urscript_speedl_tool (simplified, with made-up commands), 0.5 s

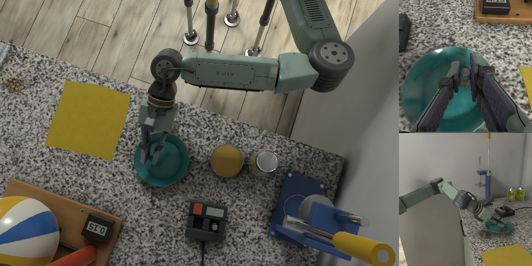R -134 836 89, -23 59 -78, -96 0 28, 13. Camera 896, -1 98 18, 100 1 0

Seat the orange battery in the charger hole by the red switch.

speedl(in_tool([0.097, -0.051, -0.023, 0.00, 0.00, 0.00]), a=5)
rq_move(254)
